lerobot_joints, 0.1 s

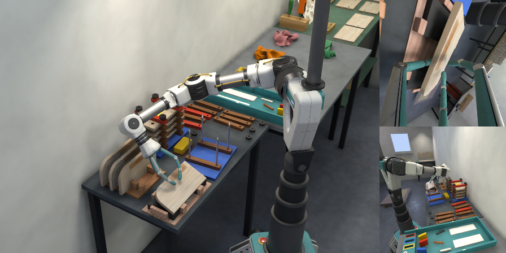R joints 75 18 -86 51 -62 96 74, 519 30 91, -56 40 -73, -51 53 68, 35, tips 0 -30 199, 17 12 199, -16 12 198. Torso joints 359. Base. Camera 608 1574 1437, -8 -82 -57, -100 10 0
{"j1.pos": 75.0, "j2.pos": 18.3, "j3.pos": -86.2, "j4.pos": 50.7, "j5.pos": -61.9, "j6.pos": 96.0, "j7.pos": 74.4, "grip.pos": 20, "thumb_x.pos": 0.0, "thumb_y.pos": -29.9, "thumb_z.pos": 199.1, "index_x.pos": 17.5, "index_y.pos": 12.1, "index_z.pos": 198.6, "middle_x.pos": -16.3, "middle_y.pos": 12.4, "middle_z.pos": 198.1, "t1.pos": 359.0, "forward.pos": 0.0, "left.pos": 0.0, "turn_left.pos": 0.0}

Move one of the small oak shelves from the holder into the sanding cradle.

{"j1.pos": 74.4, "j2.pos": 18.0, "j3.pos": -86.4, "j4.pos": 50.1, "j5.pos": -62.2, "j6.pos": 95.5, "j7.pos": 73.8, "grip.pos": 31, "thumb_x.pos": 0.0, "thumb_y.pos": -41.9, "thumb_z.pos": 200.1, "index_x.pos": 27.5, "index_y.pos": 16.1, "index_z.pos": 199.6, "middle_x.pos": -27.3, "middle_y.pos": 16.5, "middle_z.pos": 199.1, "t1.pos": 359.1, "forward.pos": 0.0, "left.pos": 0.0, "turn_left.pos": 0.0}
